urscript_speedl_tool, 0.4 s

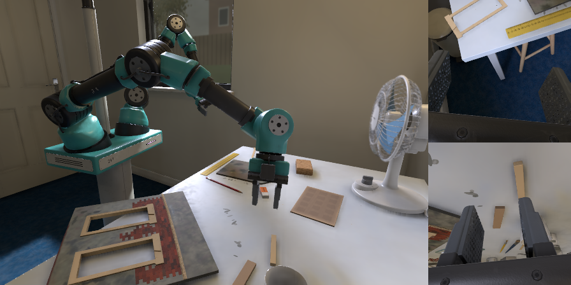R 132 302 503, -10 94 -32, 96 0 -29, 40. L -6 183 1251, 61 54 -58, -78 28 -56, 94. Camera 396, 0 29 96, 100 -1 0

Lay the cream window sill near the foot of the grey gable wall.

speedl(in_tool([0.047, 0.071, 0.057, 0.00, -0.17, -0.04]), a=5) # right
rq_move(148) # right
speedl(in_tool([0.000, 0.000, 0.000, 0.00, 0.00, 0.00]), a=5) # left
rq_move(0) # left
